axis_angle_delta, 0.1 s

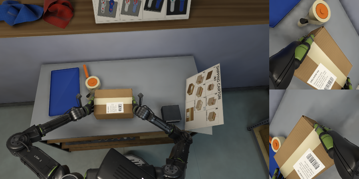R 504 -12 125, 30 87 -40, 48 -50 -72, 31, tips 56 104 74, 26 145 95, 4 154 100, -19 146 96, -41 124 83. L 511 132 131, 24 -89 -39, -52 -46 72, 31, tips 56 -104 74, 26 -145 95, 4 -155 100, -18 -146 97, -40 -123 86. Base. Camera 67 -50 1237, 44 -3 -90, -6 -100 1

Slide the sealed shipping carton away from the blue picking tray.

right position: 3.4 -1.9 0.6; rotation: 0.46 -0.63 0.62 0.8; gripper: 3.0; thumb: -0.1 0.0 0.0; index: 0.0 -0.1 0.1; middle: 0.1 -0.2 0.3; ring: 0.1 -0.2 0.3; little: 0.1 -0.3 0.2
left position: 3.3 -2.3 0.6; rotation: -0.71 -0.49 0.52 0.8; gripper: 2.9; thumb: 0.0 0.0 0.0; index: 0.0 0.2 0.3; middle: 0.1 0.3 0.3; ring: 0.0 0.0 0.1; little: -0.1 -0.2 -0.5
base: 0.0 0.0 0.0
